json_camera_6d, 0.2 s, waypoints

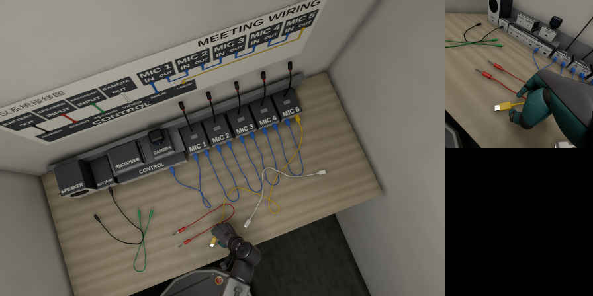R -24 371 1310, -21 40 89, -56 -80 23, 13, tips 14 25 122, 15 70 123, 6 36 87, -9 31 78, -18 32 70. Base. Camera 1404, 0 -18 -98
{"arm": {"position": [-0.024, 0.371, 1.310], "rotation": [-0.801, 0.450, -0.394, -0.559, -0.797, 0.227], "gripper": 0.013, "thumb": [0.014, 0.025, 0.122], "index": [0.015, 0.070, 0.123], "middle": [0.006, 0.036, 0.087], "ring": [-0.009, 0.031, 0.078], "little": [-0.018, 0.032, 0.070]}, "base": [0.000, 0.000, 0.000]}

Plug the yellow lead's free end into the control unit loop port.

{"arm": {"position": [-0.023, 0.366, 1.312], "rotation": [-0.702, 0.569, -0.428, -0.685, -0.703, 0.188], "gripper": 0.013, "thumb": [0.014, 0.024, 0.121], "index": [0.015, 0.070, 0.123], "middle": [0.006, 0.036, 0.087], "ring": [-0.009, 0.031, 0.077], "little": [-0.018, 0.032, 0.071]}, "base": [0.000, 0.000, 0.000]}
